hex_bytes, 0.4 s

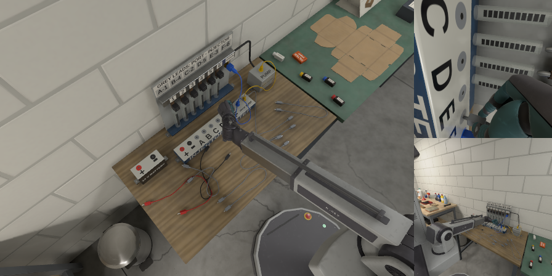R 108 1092 684, 56 56 61, -73 -3 69, 0, tips 16 43 122, 16 66 123, 7 33 71, -8 29 64, -17 31 56. Base. Camera 1949, -2 90 43, 100 2 0

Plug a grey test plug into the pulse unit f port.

7FD8097C5800800800FF8800800800800800800800800800800800800800800800800800800
